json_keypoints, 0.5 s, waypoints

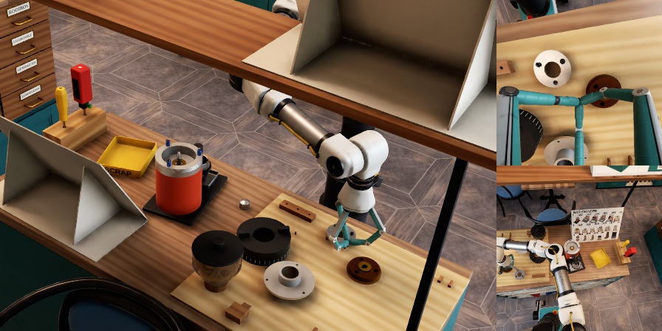R 467 203 880, 1 1 -100, 64 77 1, 2, tips 0 -7 166, 8 4 167, -7 4 167. Base. Camera 1653 625 1991, -70 -42 -58, -55 83 6
{"arm": {"points": [465.7, 202.2, 1000.4, 459.7, 194.2, 880.3, 474.0, 211.4, 880.5], "thumb": [0.0, -6.7, 165.7], "index": [7.6, 3.7, 166.8], "middle": [-6.7, 3.6, 166.8]}, "base": [0.0, 0.0, 0.000]}

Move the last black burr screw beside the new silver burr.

{"arm": {"points": [432.4, 157.4, 984.8, 426.9, 149.5, 864.8, 437.8, 166.3, 864.8], "thumb": [0.0, -2.7, 162.7], "index": [0.5, 0.0, 162.7], "middle": [0.0, 0.6, 162.8]}, "base": [0.0, -0.1, 0.000]}
